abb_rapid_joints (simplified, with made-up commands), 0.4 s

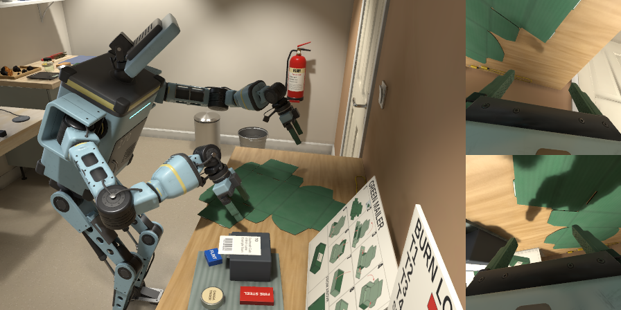R joints 88 43 -61 107 45 -84 54, 604 -219 910, 55 1 -83, -2 100 0, 110. L joints 101 25 -54 64 50 -80 30, 749 239 978, 53 -5 -85, 0 100 -6, 110. Torso joints 403. Base. Camera 800 -1206 1605, -20 87 -45, 97 23 0
T_ROB_R: MoveAbsJ [88.0,42.5,-61.1,107.0,44.7,-84.0,54.3], v10, fine, tool0;
T_ROB_R: g_MoveTo 110.0;
T_ROB_L: MoveAbsJ [101.3,25.0,-53.5,63.6,50.1,-79.5,29.7], v10, fine, tool0;
T_ROB_L: g_MoveTo 110.0;
Set_torso [403.4];
Set_base [0.0,0.0,0.0];

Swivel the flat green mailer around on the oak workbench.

T_ROB_R: MoveAbsJ [88.3,42.6,-60.9,107.2,44.9,-84.2,54.3], v10, fine, tool0;
T_ROB_L: MoveAbsJ [103.9,18.8,-58.4,59.3,47.6,-77.5,34.1], v150, fine, tool0;
Set_torso [401.8];
Set_base [0.1,-0.1,0.0];
